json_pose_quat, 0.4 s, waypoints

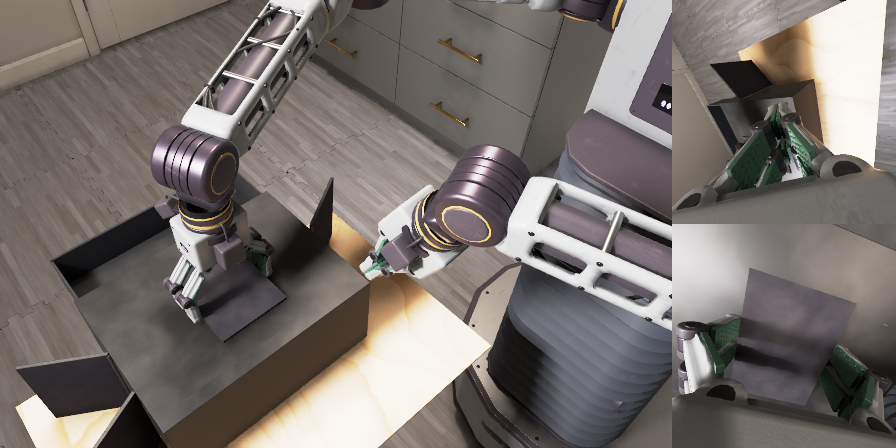R 712 -327 820, 0 0 -100, -100 -1 0, 105. L 559 -172 897, 2 -50 -87, -4 86 -50, 0. Camera 913 151 1489, -44 -51 -74, -76 66 -1
{"right": {"position": [0.712, -0.327, 0.820], "rotation": [0.001, 0.712, -0.702, 0.002], "gripper": 0.105}, "left": {"position": [0.559, -0.172, 0.897], "rotation": [0.006, -0.023, 0.966, -0.259], "gripper": 0.000}}

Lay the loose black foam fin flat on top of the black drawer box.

{"right": {"position": [0.712, -0.327, 0.816], "rotation": [-0.001, 0.715, -0.699, 0.000], "gripper": 0.112}, "left": {"position": [0.560, -0.173, 0.897], "rotation": [0.008, -0.024, 0.966, -0.256]}}
